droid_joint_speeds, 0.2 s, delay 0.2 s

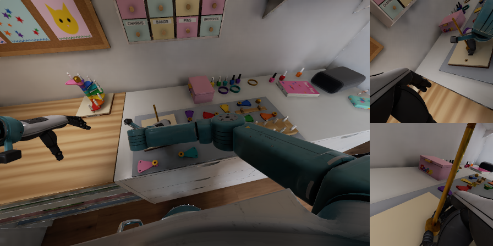R joints 64 -5 -92 75 17 -104 152, 512 31 21, 43 17 -89, 44 -90 4, 11, tips 17 29 106, 17 66 107, 6 45 63. L joints 66 84 -64 130 71 -55 25, 416 304 171, 0 0 -100, -91 42 0, 96, tips 15 12 123, 21 -106 124, 4 -106 125. Torso joints 338. Base. Head -12 52. Camera 131 -15 537, 60 -13 -79, -21 -98 0

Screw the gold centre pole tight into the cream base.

[0.00, -0.01, 0.00, -0.01, 0.00, 0.00, 0.00, 1.00, 0.000, 0.000, 0.000, 0.000, 0.000, 0.000, 0.000, 0.000, 0.000, 0.00, 0.01, 0.00, -0.01, 0.01, 0.01, -0.01, 0.00, 0.000, 0.000, 0.000, 0.000, 0.000, 0.000, 0.000, 0.000, 0.000, 0.000, 0.000, 0.000, 0.00, 0.00, 0.00]
